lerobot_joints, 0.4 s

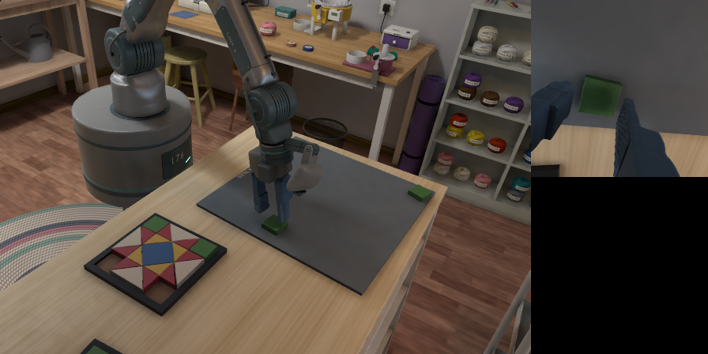R joints 22 36 101 4 31 78, 599 -222 55, 20 -5 -98, 95 -22 21, 47. Torso joints 151. Base. Camera 874 -935 676, -34 75 -57, 89 45 6
{"j1.pos": 22.2, "j2.pos": 36.0, "j3.pos": 100.7, "j4.pos": 3.9, "j5.pos": 31.3, "j6.pos": 77.5, "grip.pos": 52, "t1.pos": 150.9, "forward.pos": 0.0, "left.pos": 0.0, "turn_left.pos": 0.0}

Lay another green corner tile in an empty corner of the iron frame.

{"j1.pos": 22.2, "j2.pos": 38.5, "j3.pos": 100.4, "j4.pos": 4.1, "j5.pos": 29.2, "j6.pos": 77.3, "grip.pos": 52, "t1.pos": 150.8, "forward.pos": 0.0, "left.pos": 0.0, "turn_left.pos": 0.0}
